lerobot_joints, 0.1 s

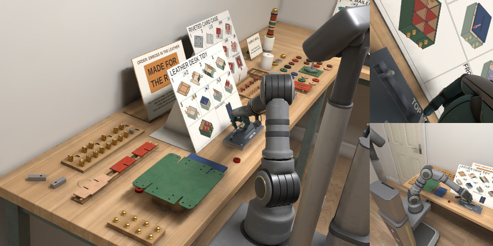R joints 43 23 -26 103 66 38 -116, 337 -422 35, 1 -35 -94, 100 -4 2, 12, tips 12 22 104, 13 54 106, 6 38 54. Torso joints 404. Base. Camera -196 1185 887, 38 -80 -46, -87 -48 12
{"j1.pos": 42.6, "j2.pos": 22.7, "j3.pos": -26.3, "j4.pos": 103.1, "j5.pos": 65.7, "j6.pos": 37.9, "j7.pos": -116.5, "grip.pos": 15, "thumb_x.pos": 12.5, "thumb_y.pos": 21.5, "thumb_z.pos": 104.3, "index_x.pos": 13.4, "index_y.pos": 54.1, "index_z.pos": 105.7, "middle_x.pos": 5.8, "middle_y.pos": 37.8, "middle_z.pos": 53.7, "t1.pos": 403.5, "forward.pos": 0.0, "left.pos": 0.0, "turn_left.pos": 0.0}

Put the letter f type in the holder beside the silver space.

{"j1.pos": 42.1, "j2.pos": 21.9, "j3.pos": -26.8, "j4.pos": 102.8, "j5.pos": 64.2, "j6.pos": 38.4, "j7.pos": -114.9, "grip.pos": 19, "thumb_x.pos": 12.6, "thumb_y.pos": 19.3, "thumb_z.pos": 104.2, "index_x.pos": 13.0, "index_y.pos": 57.3, "index_z.pos": 105.7, "middle_x.pos": 5.8, "middle_y.pos": 37.3, "middle_z.pos": 58.6, "t1.pos": 403.5, "forward.pos": 0.1, "left.pos": 0.2, "turn_left.pos": 0.0}
